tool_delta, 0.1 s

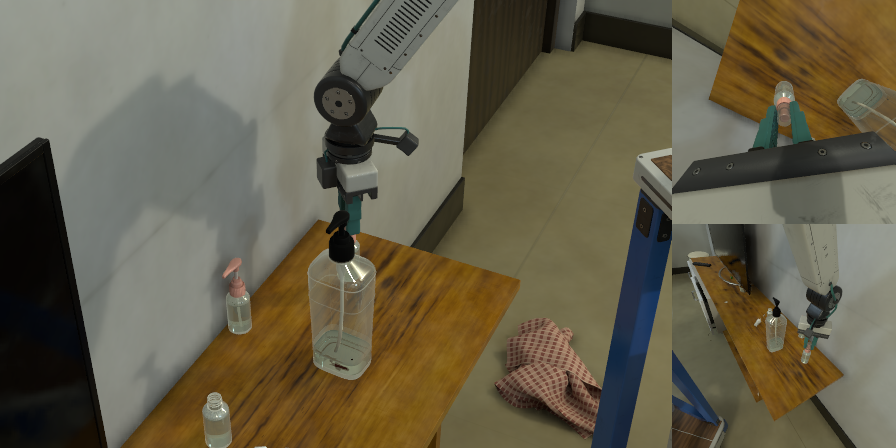R 13 991 1325, 0 100 0, 31 0 -95, 17. Camera 1555, 0 60 80, 100 1 0

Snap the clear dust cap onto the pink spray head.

R495479513501500500483
